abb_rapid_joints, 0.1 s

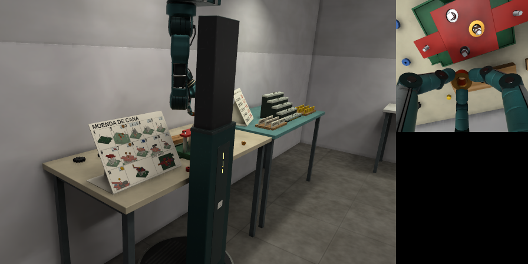R joints 56 0 125 -46 -114 -112, 174 -277 224, 1 -5 -100, 83 55 -2, 22, tips 0 -20 151, 17 10 150, -16 9 151. Torso joints 839. Base. Camera -724 1144 576, 50 -83 -27, -85 -53 4
MoveAbsJ [56.5,0.4,124.6,-45.7,-113.6,-112.3], vmax, fine, tool0;
g_MoveTo 22.2;
Set_thumb [0.0,-20.0,151.0];
Set_index [16.8,9.7,150.4];
Set_middle [-16.2,9.4,150.5];
Set_torso [838.6];
Set_base [0.0,0.0,0.0];

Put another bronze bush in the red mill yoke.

MoveAbsJ [56.5,-0.2,123.5,-45.7,-113.8,-111.4], vmax, fine, tool0;
g_MoveTo 7.2;
Set_thumb [0.0,8.1,134.3];
Set_index [-16.9,-9.5,125.0];
Set_middle [17.5,-9.9,124.1];
